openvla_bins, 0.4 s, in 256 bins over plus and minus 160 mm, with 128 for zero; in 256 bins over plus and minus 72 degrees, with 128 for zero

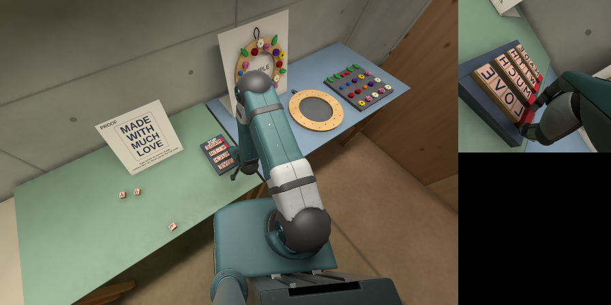R 36 26 1011, 14 25 96, -54 -79 29, 12, tips 15 28 124, 15 66 125, 7 45 62. Base. Camera 945, 0 -49 -87

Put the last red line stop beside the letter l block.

127 129 133 118 131 126 0 128 128 128 128 128 128 128 128 128 128 128 128
